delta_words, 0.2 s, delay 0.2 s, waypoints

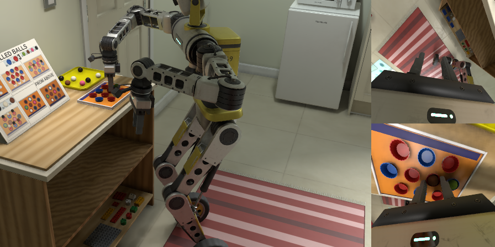R -316 804 1812, 0 100 0, -11 0 99, 34. L -136 698 1252, -10 99 -3, -29 0 96, 42. Base. Camera 851, 2 48 88, 100 -4 0

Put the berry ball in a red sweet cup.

R left 39 up 26 away 21 tipaway 0 L right 1 ccw 1 B500500500
